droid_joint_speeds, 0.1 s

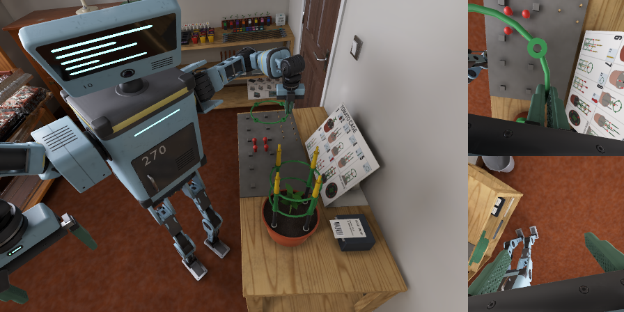R joints -6 135 29 94 134 -94 23, 374 -375 559, 3 0 -100, 0 -100 0, 110. L joints 120 105 -100 121 -88 104 -33, 244 522 321, 0 0 -100, 77 64 0, 6. Torso joints 521. Base. Camera 730 -242 973, -53 45 -72, 71 70 -9

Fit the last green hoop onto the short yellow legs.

[0.00, 0.00, 0.00, 0.00, 0.00, 0.00, 0.00, 0.00, 0.05, -0.65, 0.20, -0.20, 0.33, 0.13, 0.41, 1.00, 0.000, 0.000, 0.000, 0.00]
